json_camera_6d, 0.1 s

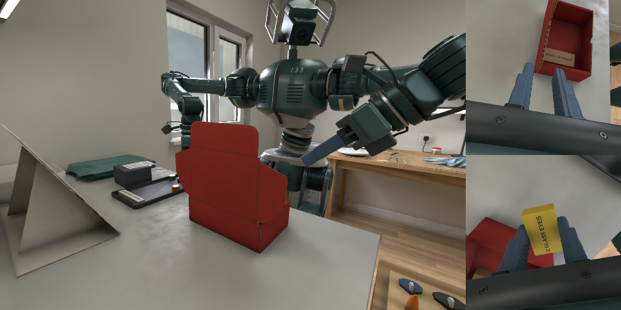R -138 49 724, -2 97 22, -6 -22 97, 35. L 141 3 381, -62 51 60, 60 -18 78, 24. Base. Camera 1127, 2 -98 -22
{"right": {"position": [-0.138, 0.049, 0.724], "rotation": [-0.998, -0.006, -0.060, -0.057, -0.224, 0.973], "gripper": 0.035}, "left": {"position": [0.141, 0.003, 0.381], "rotation": [-0.508, -0.838, 0.198, 0.602, -0.181, 0.777], "gripper": 0.024}, "base": [0.000, 0.000, 0.000]}

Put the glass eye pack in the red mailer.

{"right": {"position": [-0.096, 0.057, 0.692], "rotation": [-0.889, 0.089, -0.449, -0.457, -0.201, 0.866], "gripper": 0.031}, "left": {"position": [0.141, 0.002, 0.381], "rotation": [-0.507, -0.839, 0.198, 0.602, -0.181, 0.778], "gripper": 0.024}, "base": [0.000, 0.000, 0.000]}
